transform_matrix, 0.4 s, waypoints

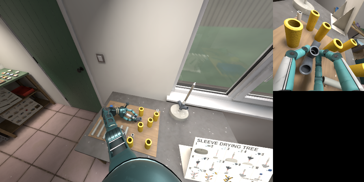R 518 87 82, -11 -87 -48, -99 12 0, 18, tips 0 -36 158, 7 4 152, -7 4 152. Base. Head 8 43. Camera 112 12 791, 72 10 -68, 14 -99 0
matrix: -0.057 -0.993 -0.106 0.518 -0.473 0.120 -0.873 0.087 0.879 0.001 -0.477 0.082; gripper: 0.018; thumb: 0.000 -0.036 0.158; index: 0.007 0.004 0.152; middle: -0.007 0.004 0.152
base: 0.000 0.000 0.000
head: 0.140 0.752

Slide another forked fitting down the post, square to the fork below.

matrix: -0.074 -0.990 -0.124 0.518 -0.488 0.144 -0.861 0.088 0.870 -0.003 -0.494 0.115; gripper: 0.003; thumb: 0.000 -0.021 0.155; index: -0.004 -0.002 0.146; middle: 0.003 -0.002 0.146
head: 0.142 0.753
